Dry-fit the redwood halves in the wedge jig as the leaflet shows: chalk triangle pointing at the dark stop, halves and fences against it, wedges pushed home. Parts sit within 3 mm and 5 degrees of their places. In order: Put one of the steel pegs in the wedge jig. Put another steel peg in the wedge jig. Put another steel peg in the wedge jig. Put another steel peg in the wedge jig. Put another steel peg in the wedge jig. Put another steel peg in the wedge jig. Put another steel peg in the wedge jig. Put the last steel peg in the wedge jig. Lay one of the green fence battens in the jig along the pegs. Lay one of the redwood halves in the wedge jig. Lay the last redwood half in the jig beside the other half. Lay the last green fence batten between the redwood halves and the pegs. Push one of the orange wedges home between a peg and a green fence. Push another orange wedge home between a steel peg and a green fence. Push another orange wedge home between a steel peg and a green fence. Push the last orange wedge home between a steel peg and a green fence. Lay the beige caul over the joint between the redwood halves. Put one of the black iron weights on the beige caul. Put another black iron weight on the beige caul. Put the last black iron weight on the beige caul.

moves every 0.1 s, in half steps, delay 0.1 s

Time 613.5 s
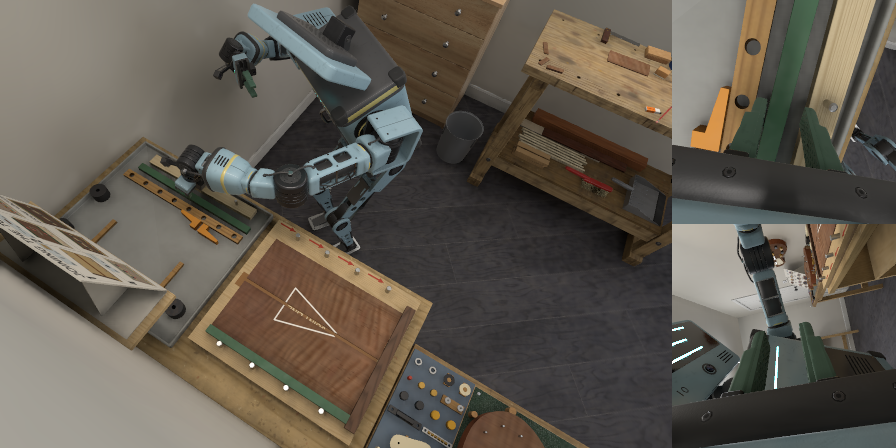C561 R450757519547500412500600500031e462795623 L402800441478597513548500588034e488740412

hold
hold
L490528505500504500500
L480554509500506500500
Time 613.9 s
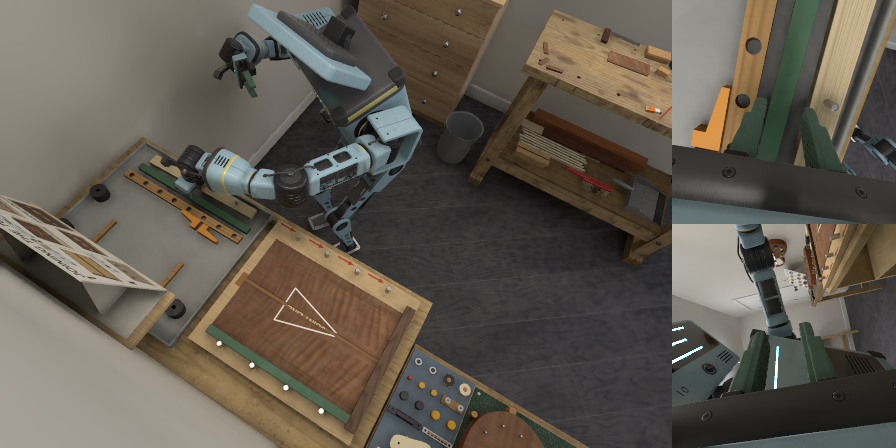C561 R451757519547500412500600500031e462795623 L402802441478597513549500587034e488741413

L486558508e486528522
L493540503
L499524502
L500512500502502501466
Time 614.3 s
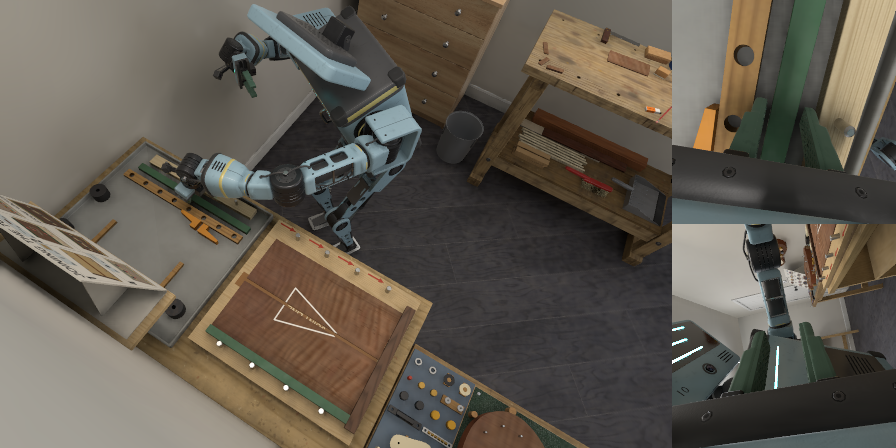C561 R450757519547500412500600500031e462795623 L400812442478597513550500587034e486746416

L500506500
L500502500500500500500
hold
L500496500
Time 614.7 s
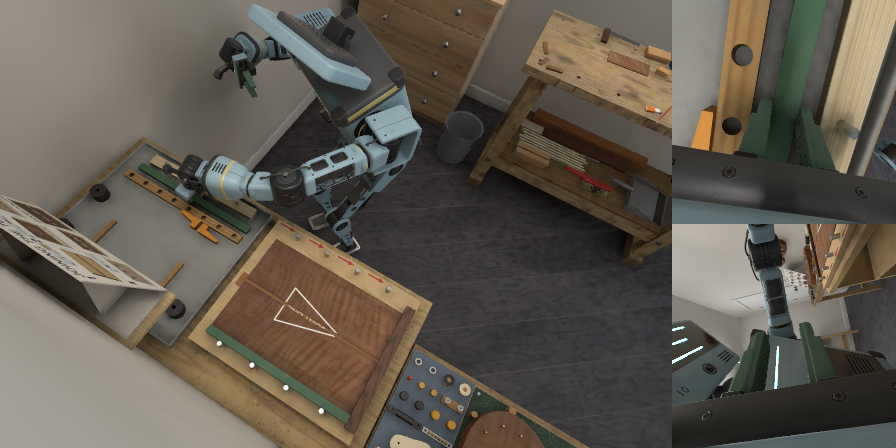C561 R450757519547500412500600500031e462795623 L400813442478597514551499586024e486747416

L500470500
L504442498
L530432483
L561440468e550456430
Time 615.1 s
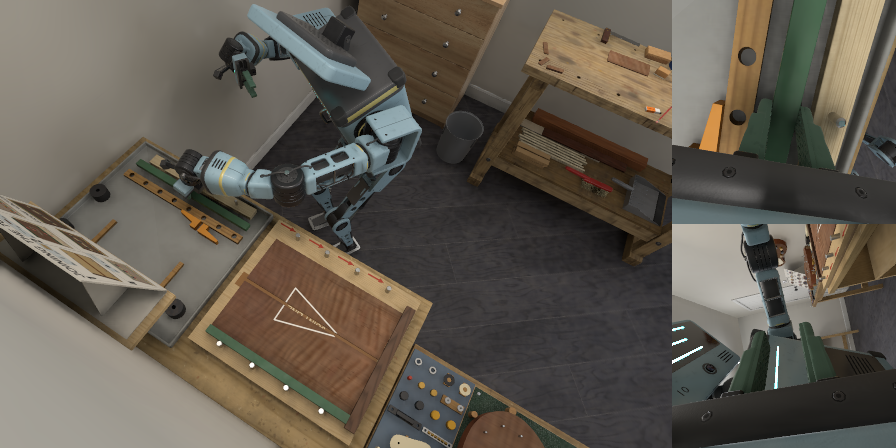C561 R450758519547500412500600500031e462795623 L402803441478597513551500586024e488741412

L589460453e574460410
L608482446
L616496441
L616496441
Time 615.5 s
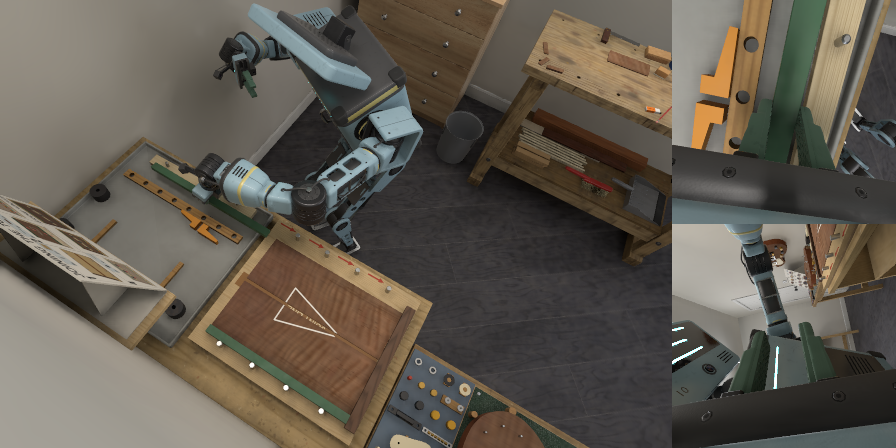C561 R450758519547500412500600500031e463795623 L424797429478597513551500586024e507736392

L616494441e607490433
L616494441e609490444
L616496441e619498450
L616498441e619504462
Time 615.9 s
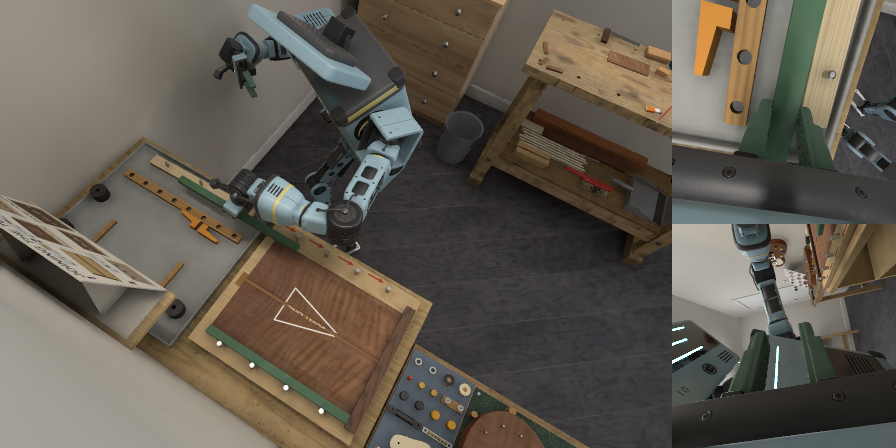C561 R450758519547500412500600500031e462795623 L449796417478597514551500586024e532734379

L616498441
L616498441
L616502441
L614500440
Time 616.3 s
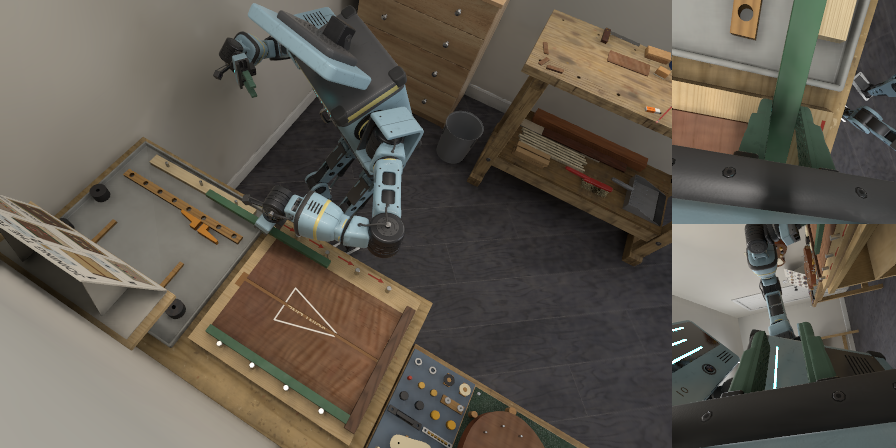C561 R450758519547500412500600500031e463795623 L474795404478596514551499586024e560737374

L616502441
L616504441
L616504441
L616504441
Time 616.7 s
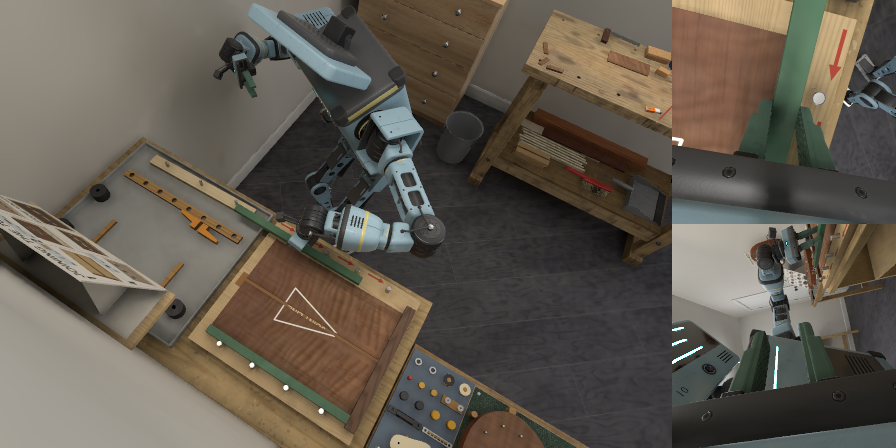C561 R450757519547500412500600500031e463795623 L500796391478597514551499586024e589742380

L615504443498498499500e605526555
Re496504500 L609502444e592530556
L591502454
L570500464
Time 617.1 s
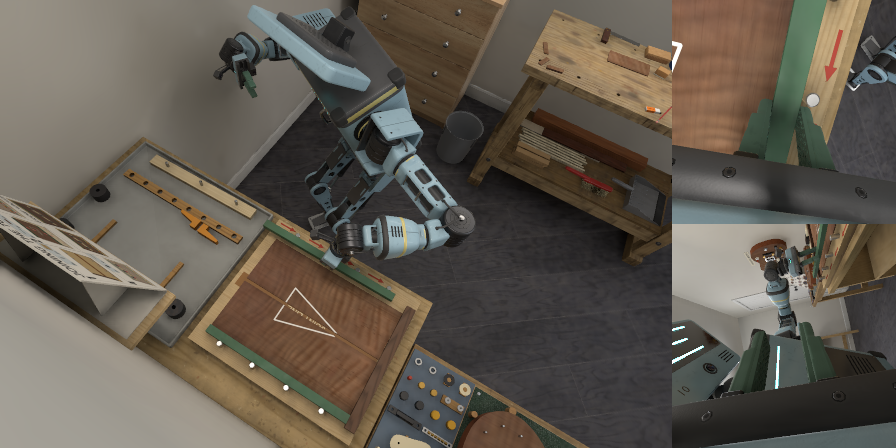C561 R451757519547500412499600500031e462795623 L523796379477597513550500587024e609748392

L539502480
hold
hold
hold
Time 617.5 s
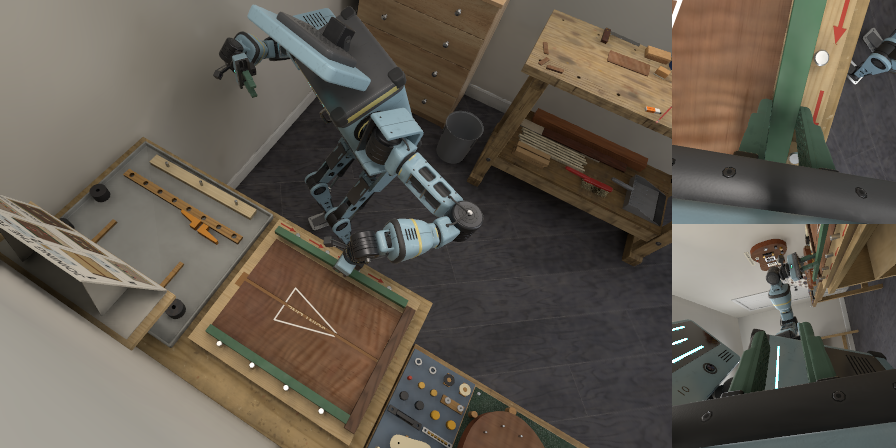C561 R450758519547500412500600500031e462796623 L528797377478597513550500587024e613748395

L501520503
L502538504501500498500
L501544503
Re501500498 L500538500e500506500
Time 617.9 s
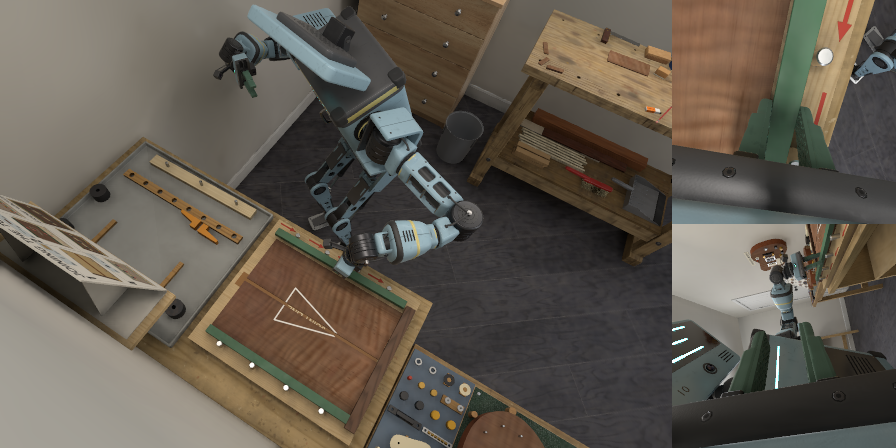C561 R450757519547500412500600500031e462796623 L528803377479597514550499587024e613748394

L501522491
L499506483
L500500481500498500500
L500500481
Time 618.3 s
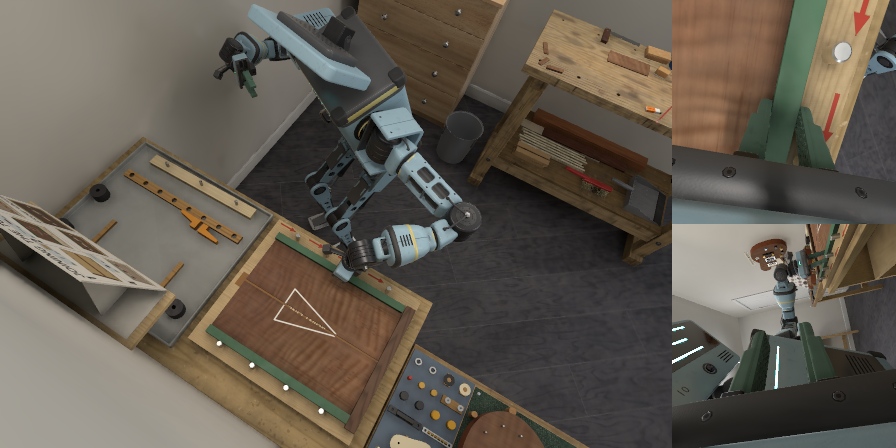C561 R450757519547500412500600500031e462796623 L528806374479597514550499587024e612748394

L500500488
L502500494
L502500494
hold
L502500494500500500512
hold
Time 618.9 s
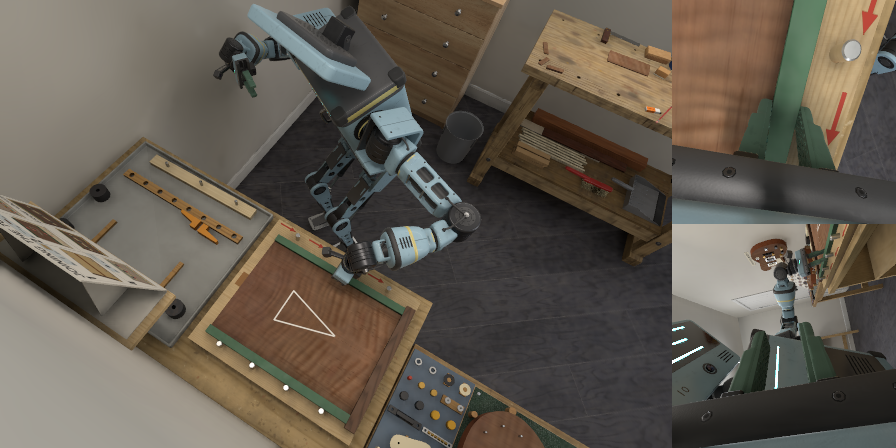C561 R450758519547500412500600500031e462796623 L528806373479597514550498587024e611748393

hold
hold
L500496500
L500474500
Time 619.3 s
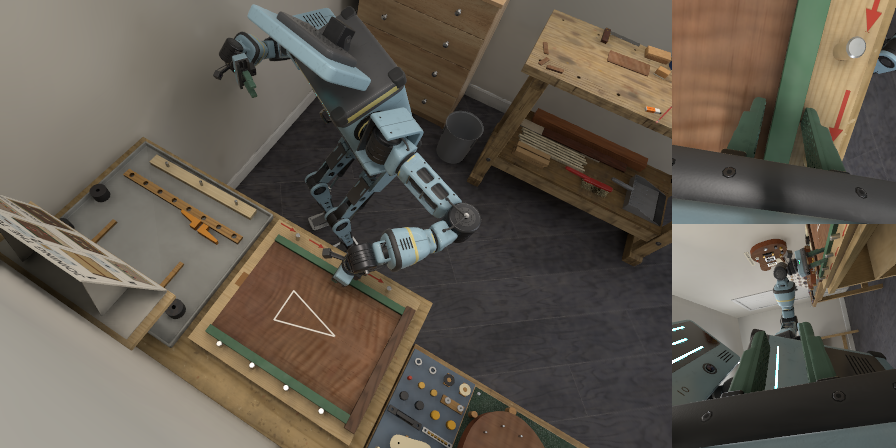C561 R450757519547500412500600500031e462796623 L528806373479597514550498587036e611748393

L500450500
L500430500
L499422502
L499430502500500500500e494504498
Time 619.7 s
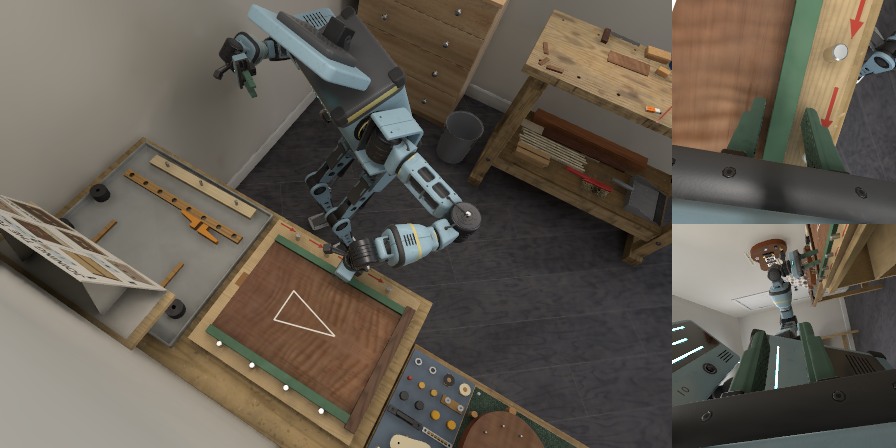C561 R450757519547500412500600500031e462796623 L528794372478597514550499587036e611747393

L500446500
L500470500
hold
hold
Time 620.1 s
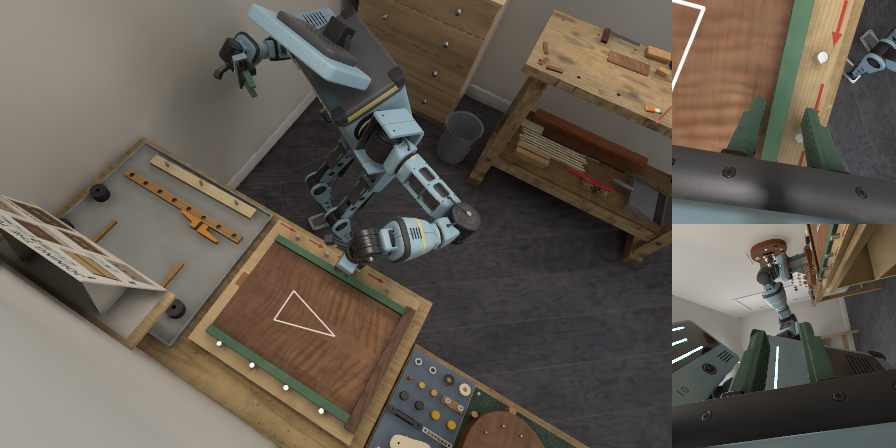C561 R450758519547500412500600500031e462795623 L528784373478597514550499587036e610748392

hold
B501501497
B502502486
B504503471
B505505456
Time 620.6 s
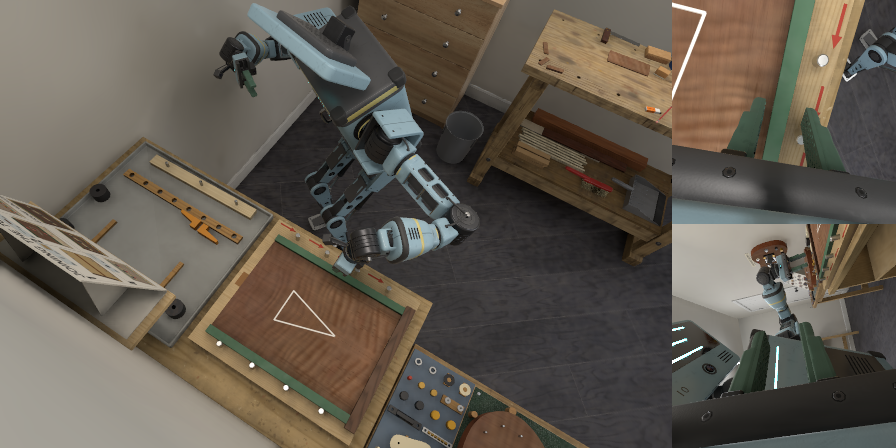C561 R450757521544500410500600500031e467795625 L524785372479597514552499585036e604748389

L498500499 B507506444
B509507436
B509508431
B509508429
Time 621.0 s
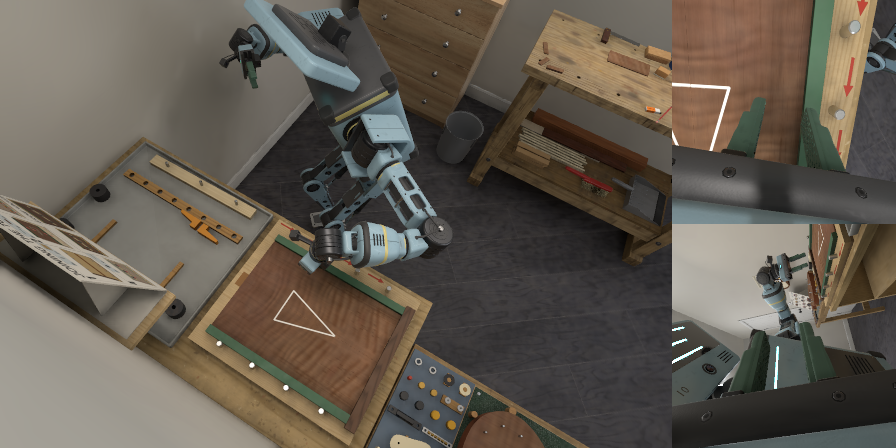C561 R450757533528500404500600500031e486795633 L496785374482597518566499575036e576748375

B509507432
B508506438
B507506446
B506505458
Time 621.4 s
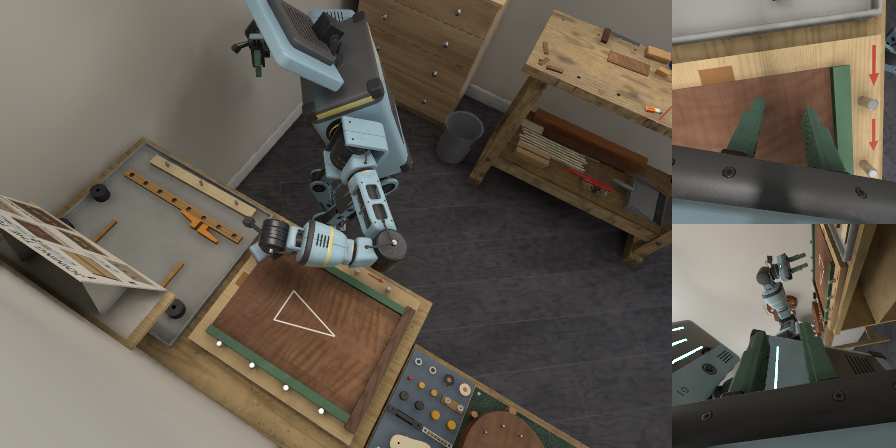C561 R452758547508500400500600500031e507795637 L465785382486597521580498560036e545748367

B504503472
B501501487
hold
hold
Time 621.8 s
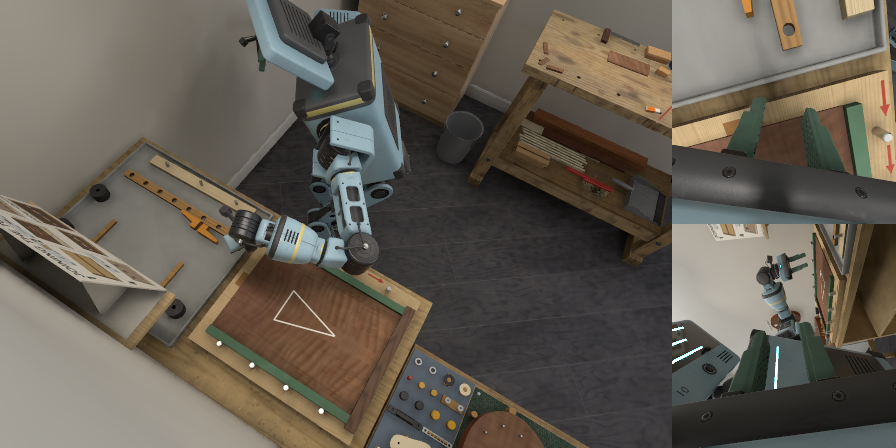C561 R453758551501500400500600500031e513795638 L455785386488597522584498554036e537748366

hold
hold
hold
hold
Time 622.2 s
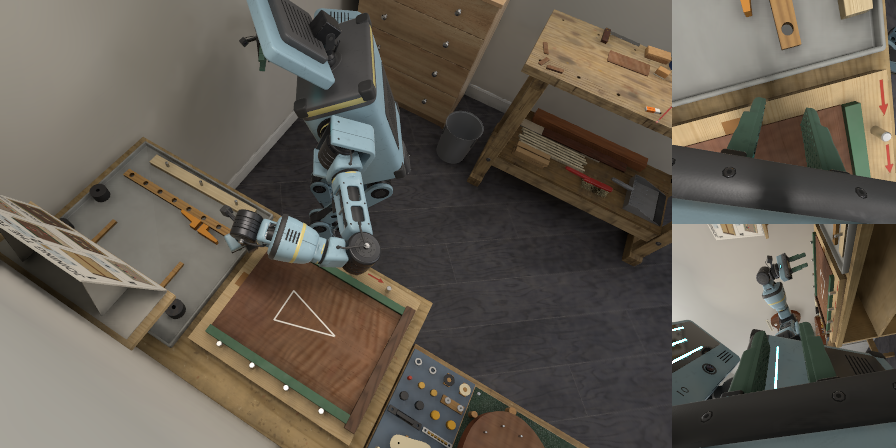C561 R454758551501500400500600500031e512795638 L455785386487597522584499554036e537748366

L468504491497490498500
L429508481493478493500
L398514473490468489500
L383516471489462491500
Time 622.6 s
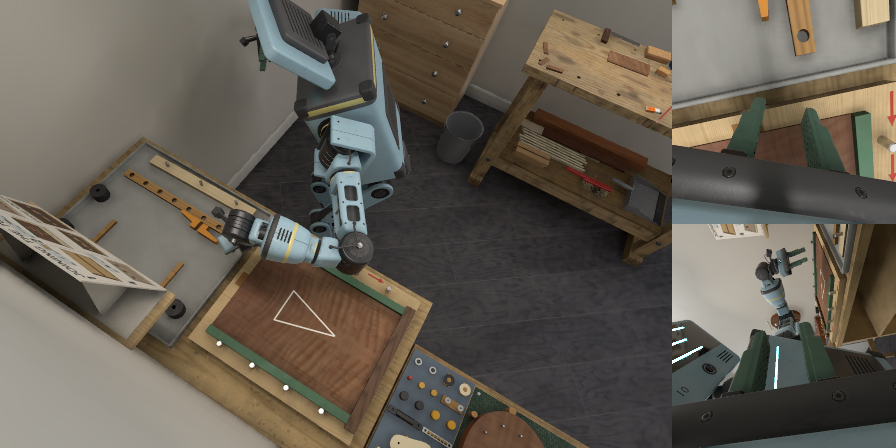C561 R454757551501500400500600500031e512795638 L445786383489598518578498563036e523744364

L377516469489462495500
L375516470493462500500
L372518470499460509500e400482519
L372520470503460518500
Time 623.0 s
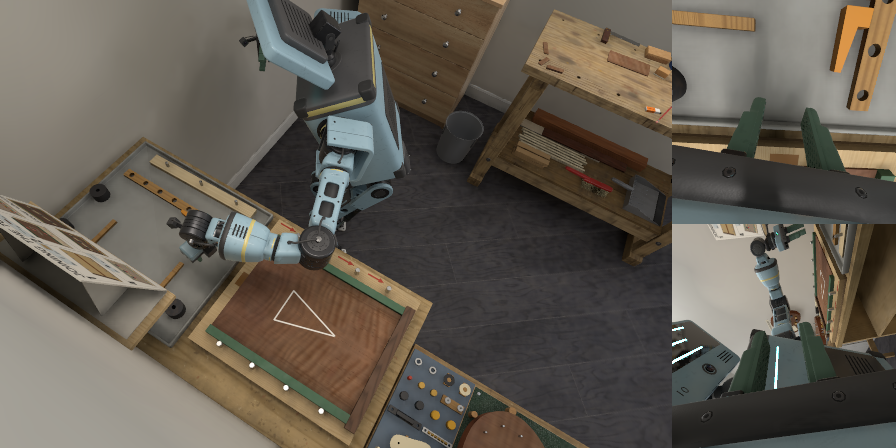C561 R454757551501500400500600500031e512795638 L418790377488599509556499583036e499740367

L369518471507460530500
L368524473510460540500
L366522472513460546500
L370520469514462549500
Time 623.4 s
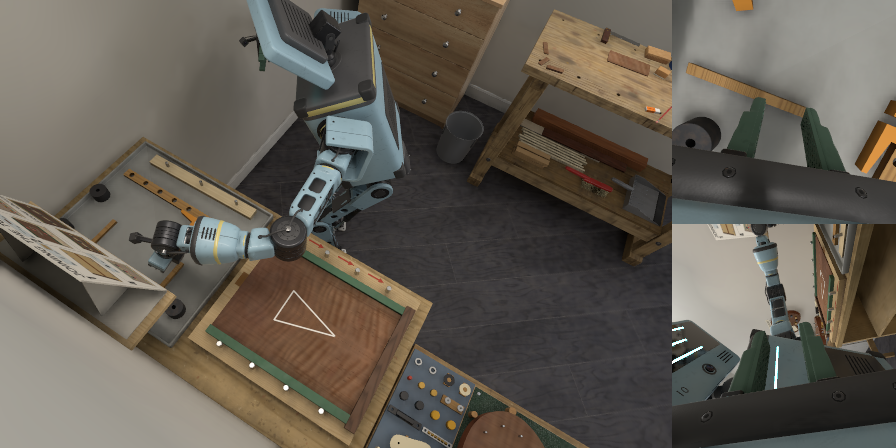C561 R454757551501500400500600500031e512795638 L389795371463593508528503596036e485742372

L390516472513468544500
L419512479511474535500e468518517
L455504488506484520500
hold
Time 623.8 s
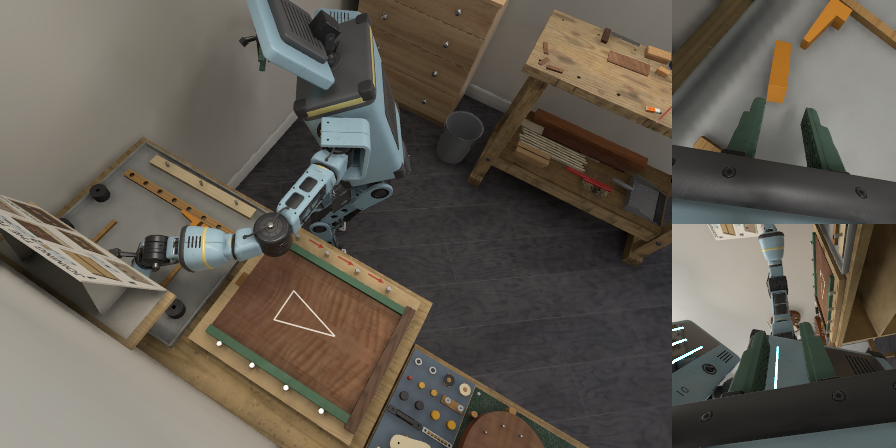C561 R454758551501500400500600500031e512795638 L368799366438579504506499600036e477746377

hold
L501500498499500502500
hold
hold
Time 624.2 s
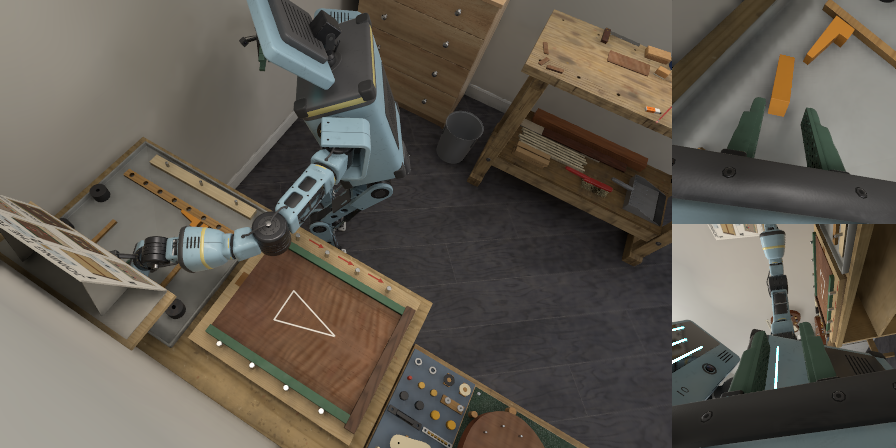C561 R454757551501500400500600500031e512795638 L367799366437577503505500600036e477746376

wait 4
L501500503
hold
L500500500
hold
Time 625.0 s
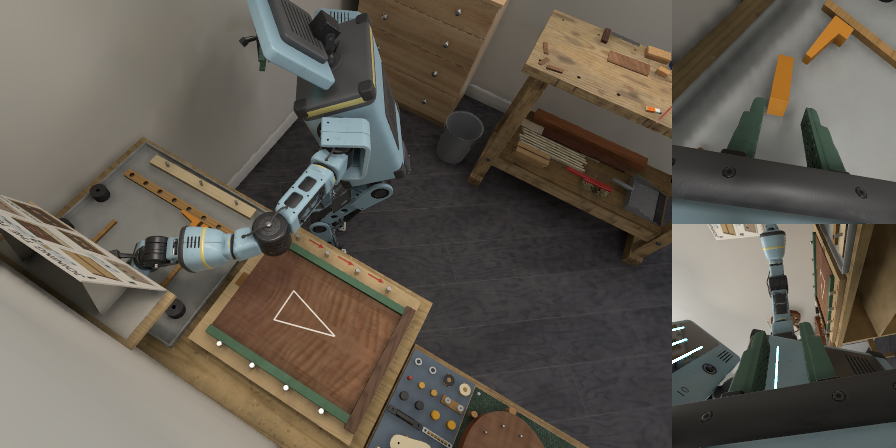C561 R454757551501500400500600500031e512795638 L367798366437577503505500600036e478746376

L491510499
L478526498
L471536498
L471534498
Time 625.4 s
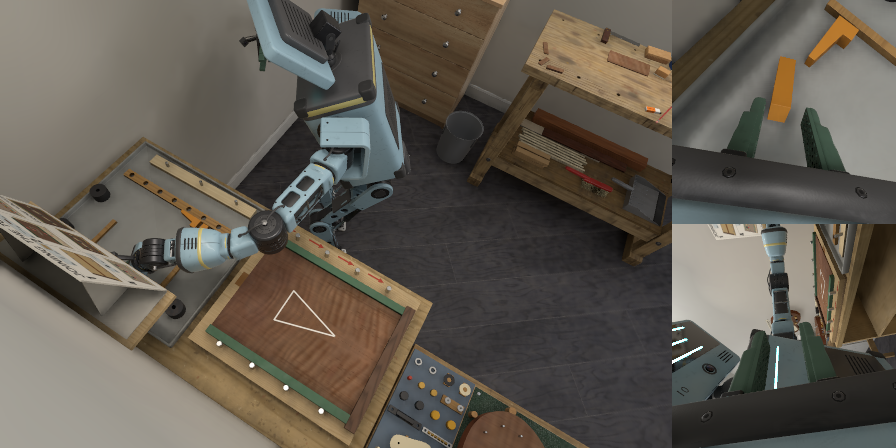C561 R454758551501500400500600500031e512795638 L363803366437577504505500600036e473748380

L475530498
L478526500
L486518500500500500464
hold
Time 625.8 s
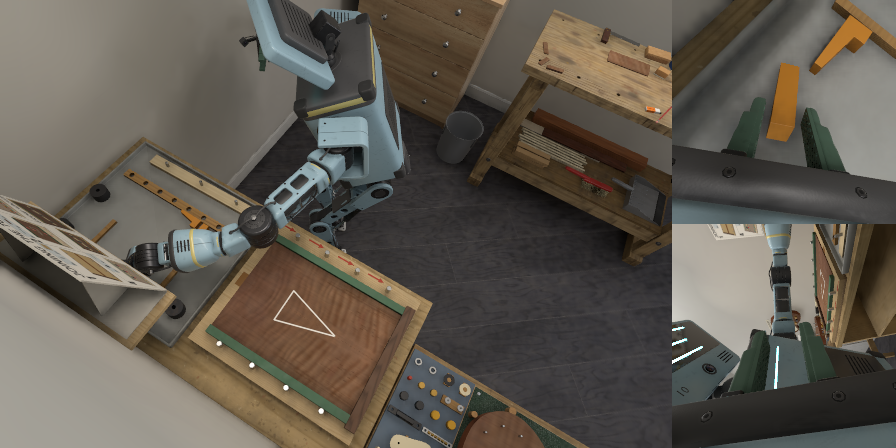C561 R454758551501500400500600500031e512795638 L359809365437577504505500600027e466752385

L498500499
hold
hold
hold
L502492504496496500500
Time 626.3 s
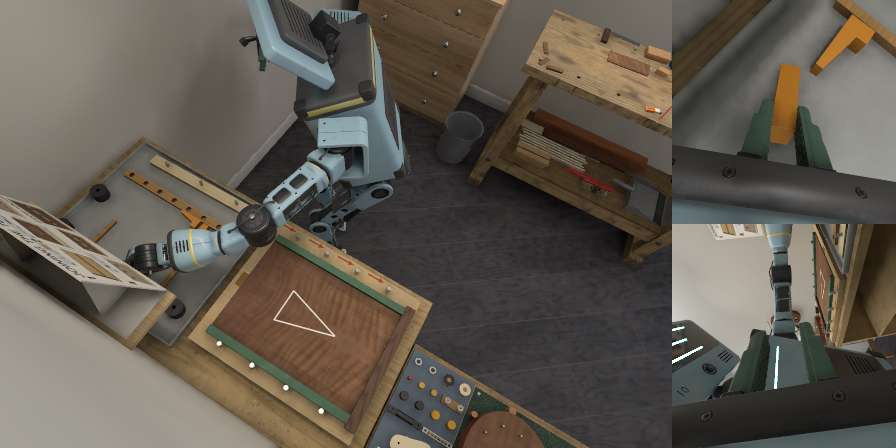C561 R454757551501500400500600500031e512795638 L359809365437577504505500600021e466752386

L504476512486490496500
L508472517481484493500
L509482520479482492500e502460497
L510492518478482493500e494466501
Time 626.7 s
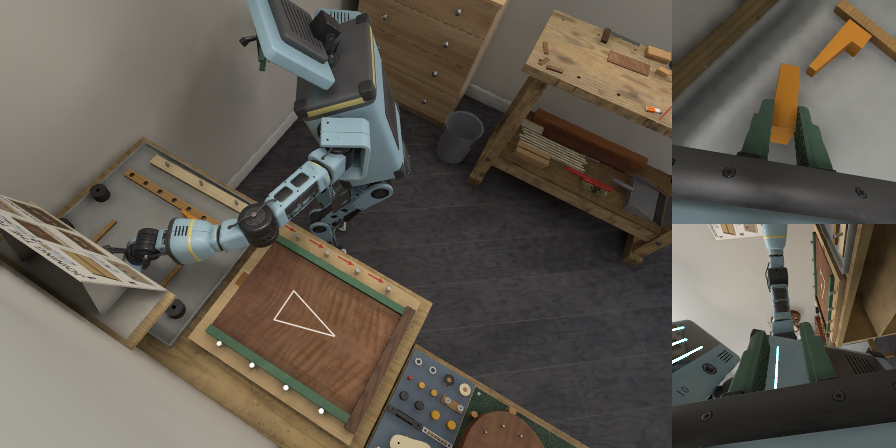C561 R454757551501500400500600500031e512795638 L360805369441579487495513599021e468745383

L508494517478482493500
L512496522473476490500
L515494533465468487500
L519496538458464485500
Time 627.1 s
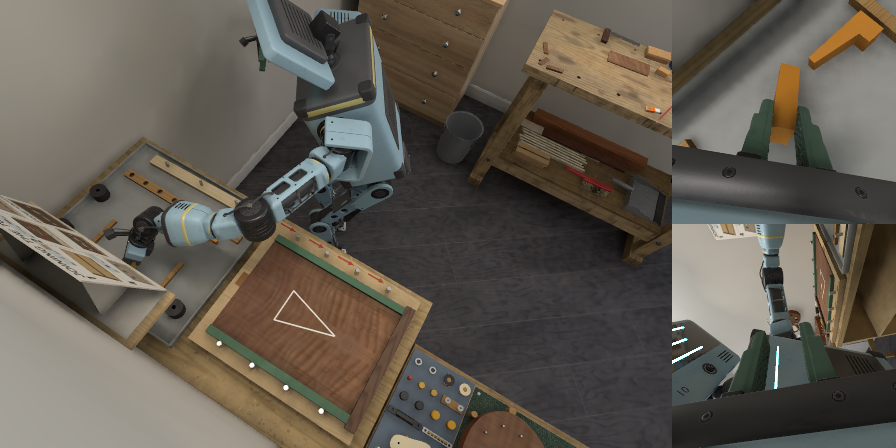C561 R454757551501500400500600500031e512795638 L363803375453577456477538590021e463740387

L520498539456462484500
L520502539456462484500
L521508542456462484500
L521512542459464486500
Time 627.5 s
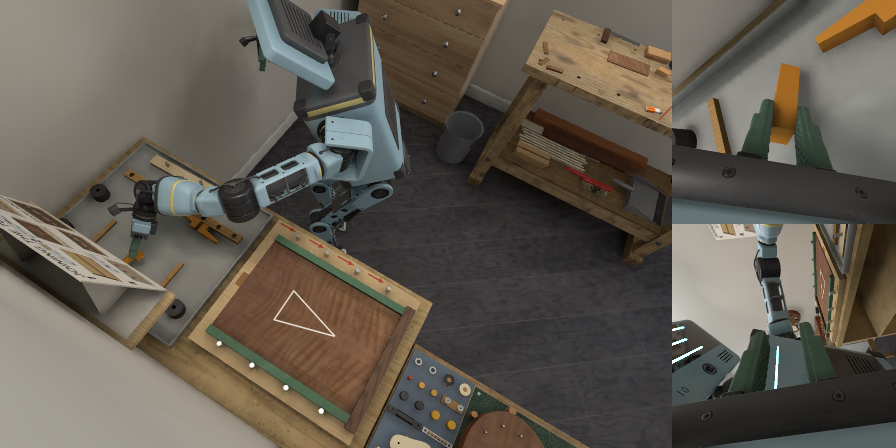C561 R454757551501500400500600500031e512795638 L367804383475562426463565567021e450742404

L520512536467470488500
L514518526477480492500
L507526512489490495500e485524545
L503524502497496498510
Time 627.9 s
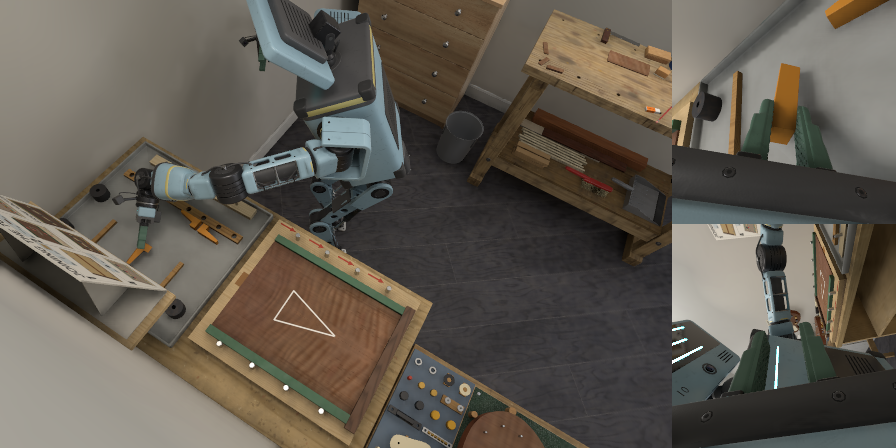C561 R454757551501500400500600500031e512795638 L370807388492548413458578547021e443749419

L500510500500500500507
hold
hold
L497500505
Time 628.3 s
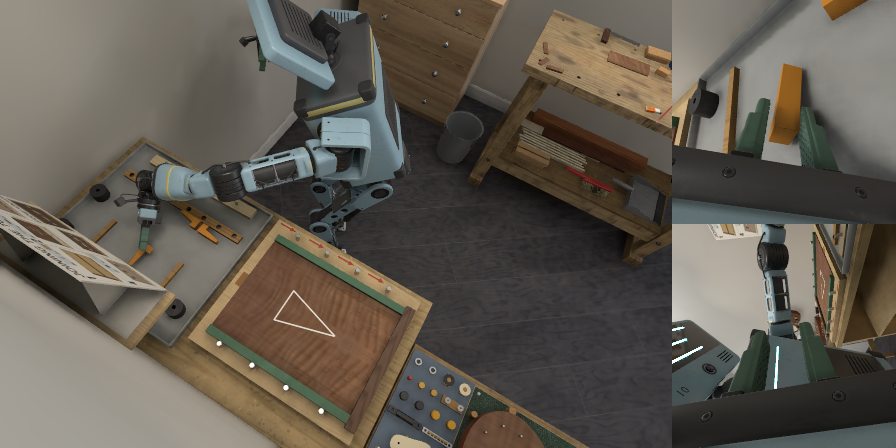C561 R454757551501500400500600500031e512795638 L370809388492548413458578547028e443750420

L490500512
L484500518
L483500520
L484486518
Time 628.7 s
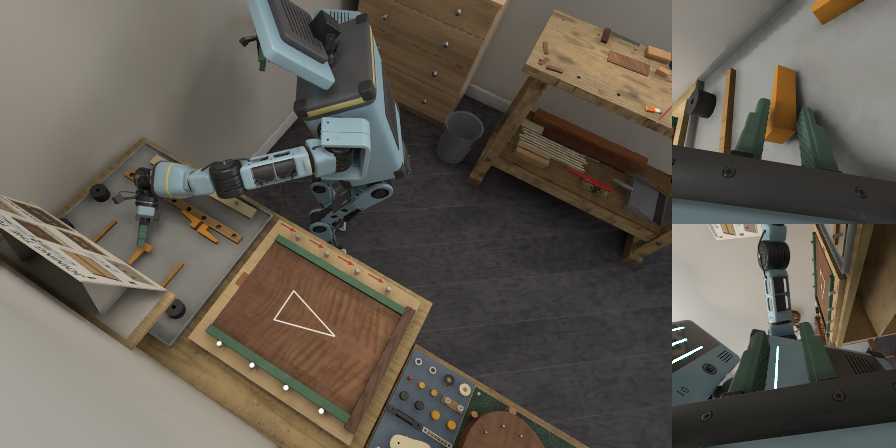C561 R454758551501500400500600500031e512795638 L367809392492548413458578547028e441752425

L488466516
L490446512
L491436511
L494446506
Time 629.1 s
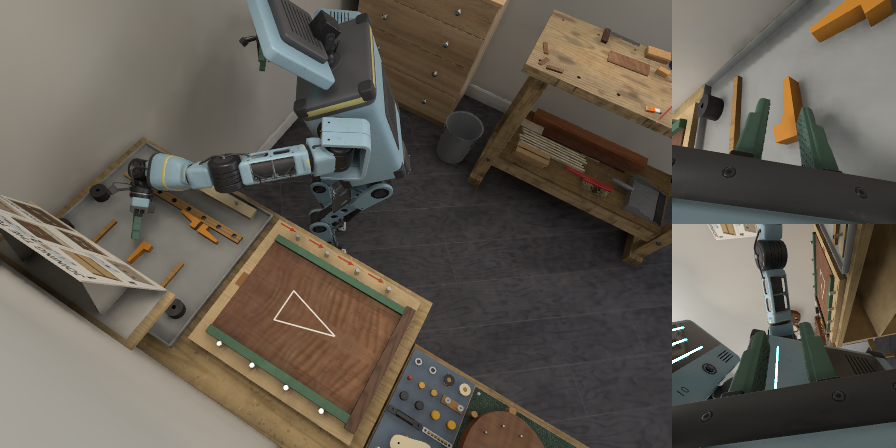C561 R454757551501500400500600500031e512795638 L364798395492548413458578547028e440747426

L496474502
hold
hold
hold
L503502492513514499540
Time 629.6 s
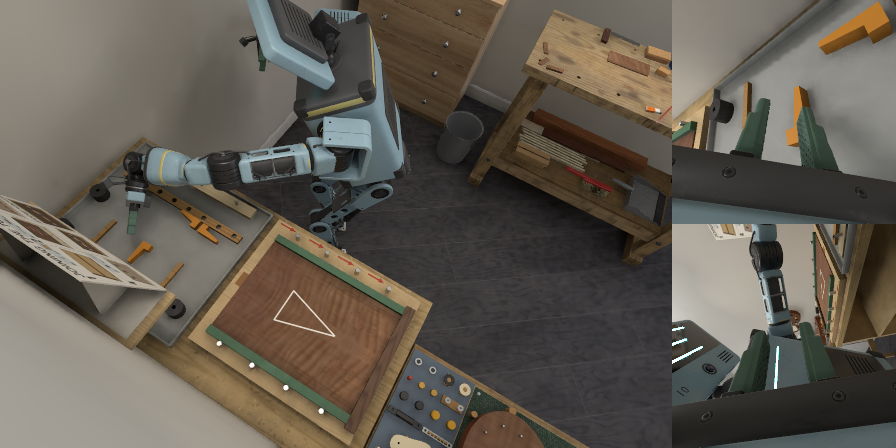C561 R454758551501500400500600500031e512795638 L364795395492548413458578547028e440745426

L504506483528528497540
L508506477539538494540e550450387
L508508479545546493540e563460386
L509508482548548492531e573476393
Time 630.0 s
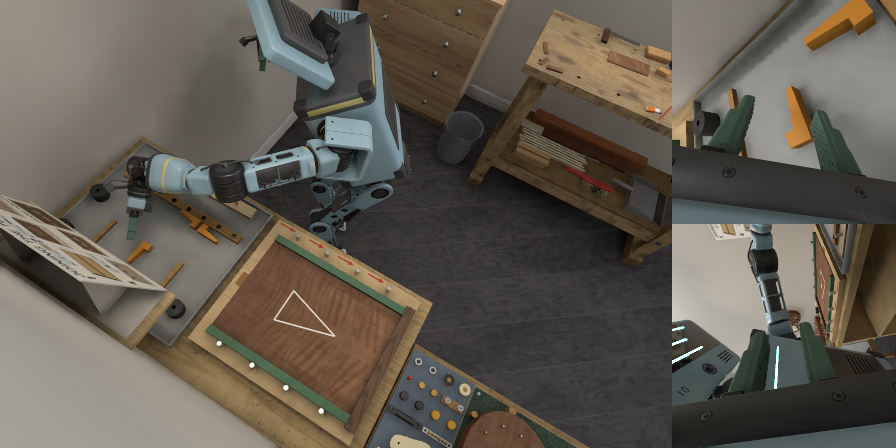C561 R454757551501500400500600500031e512795638 L365796391476567430474566571070e450736404

L511508483549548493500e572494406
L511510483549550493500e567504422
L511508483545548496500
L510508488535538496500
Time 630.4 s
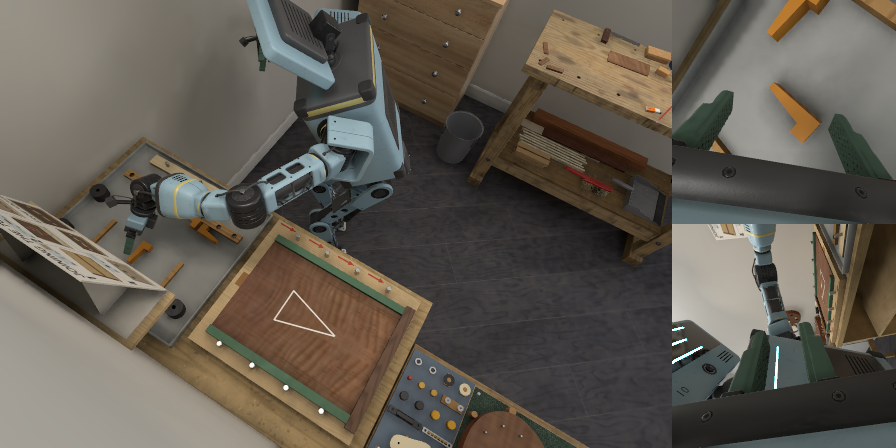C561 R454758551501500400500600500031e512796638 L367798388461587470508535593094e464736387

L508504491528528497500
L507504493524524496500
L508506491524524496500
L511506490525528497500
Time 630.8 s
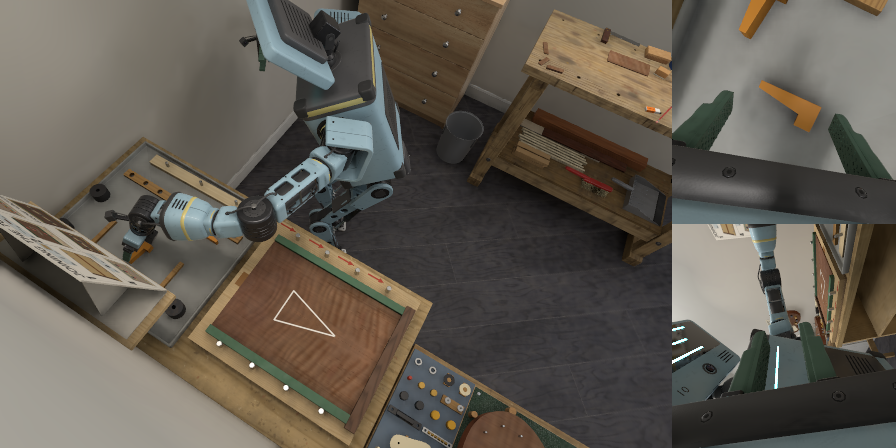C561 R454757551501500400500600500031e512796638 L369799386460591499529514595094e468740383

L511506490525528497500
L506504494517518496500
hold
hold
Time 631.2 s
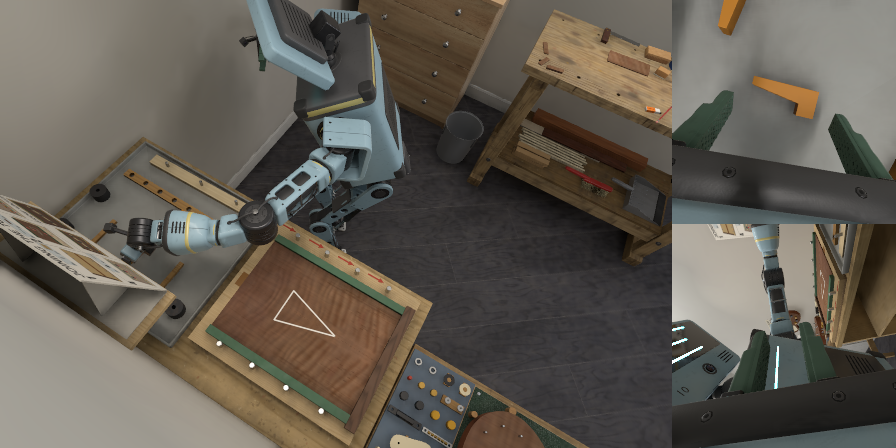C561 R454757551501500400500600500031e512796638 L371800384463591519544499590094e467743384

hold
L490520505
L479540510500502500500
L478550512
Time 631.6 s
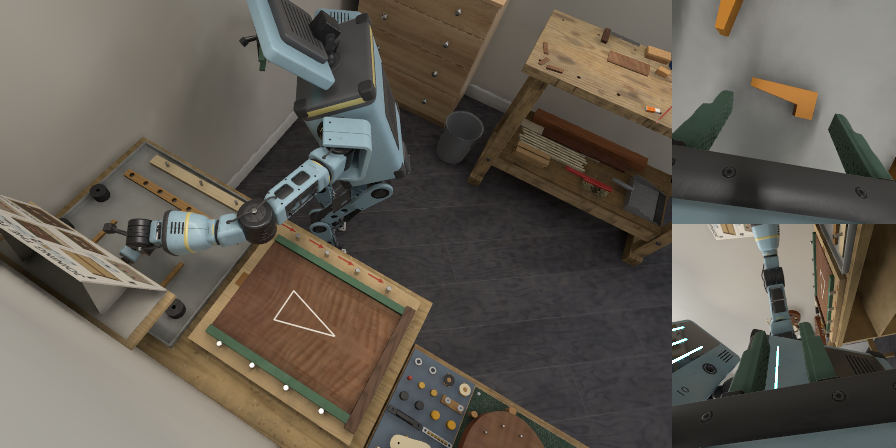C561 R454757551501500400500600500031e512796638 L370803385463591519544499590094e465745386

L484544506499502502500
L493530503
L499516502500500500460
L501506498500500500460
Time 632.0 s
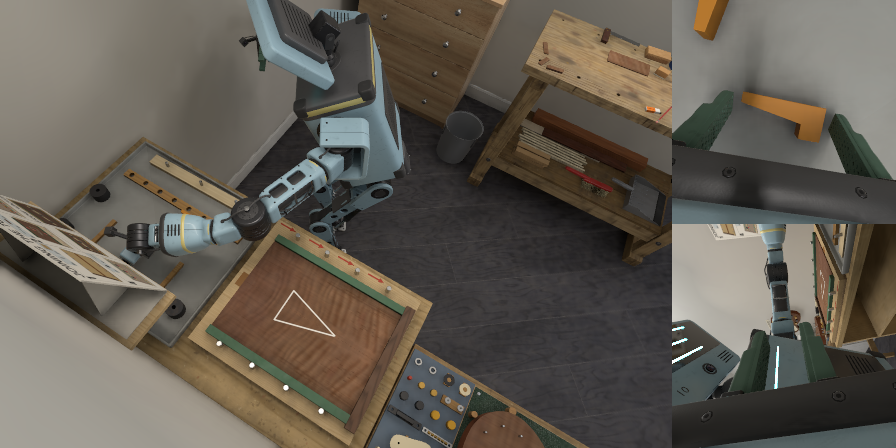C561 R454757551501500400500600500031e512796638 L367811386463591519546500589094e462749389

L500502500500500500460
L500500500500500500490
L500496500500500500490
L500472500500500500490
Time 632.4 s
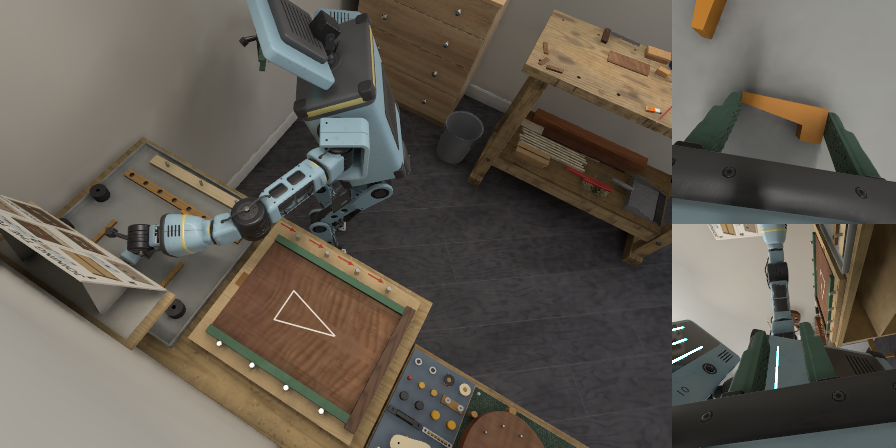C561 R454757551501500400500600500031e512796638 L367811386463591519546500589079e462749389

L504446500500498500500e509468489
L524432496500492500500e532456468
L546432494500486500500
L570450490500480500500
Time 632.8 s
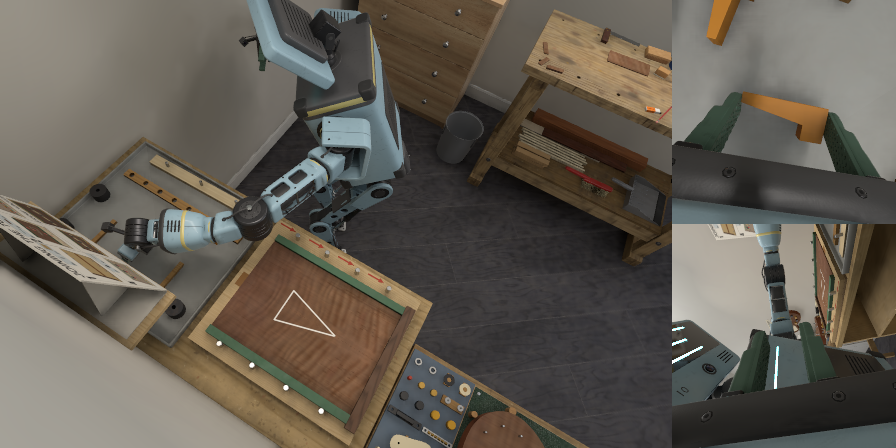C561 R454758551501500400500600500031e512795638 L370800386462591517542500591079e469741382

L587470489501476498500
L599482490501472498500
L609484489501468498500
L615486488502466501500
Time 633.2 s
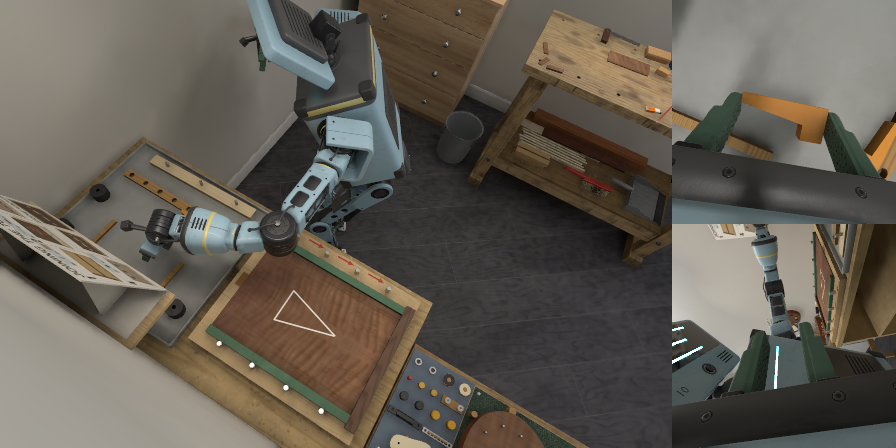C561 R454758551501500400500600500031e512795638 L390793384459591509523500597079e492739369

L616490486502466501500
L616494486501466498500
L613496487501466498500
L600498488501470498500
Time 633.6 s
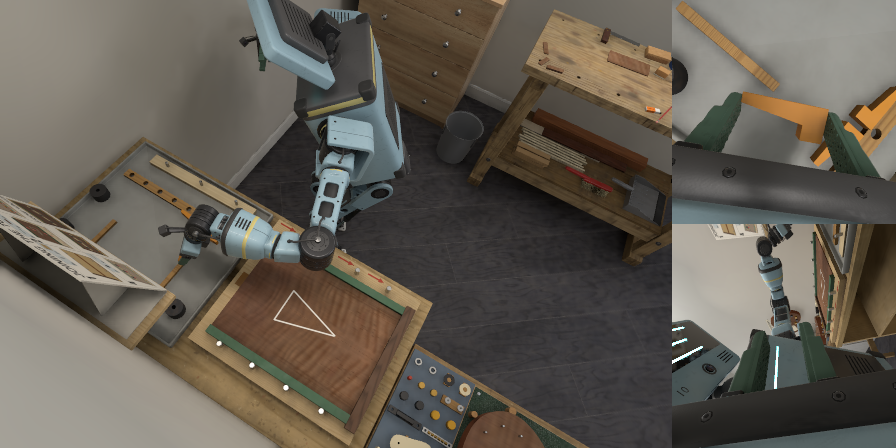C561 R454757551501500400500600500031e512795638 L415791381458591499497500600079e516743364

L580500489501476498500e573518501
Re497504501 L552500493499486497500e544518502
hold
L501498498500498500500
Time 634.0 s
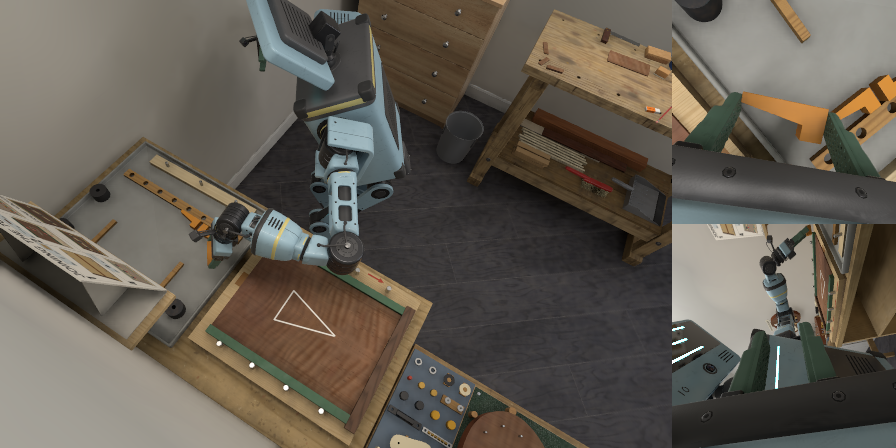C561 R454757551501500400500600500031e512796638 L430790379459591492482500598079e527746364

hold
hold
B500500503
B500498511
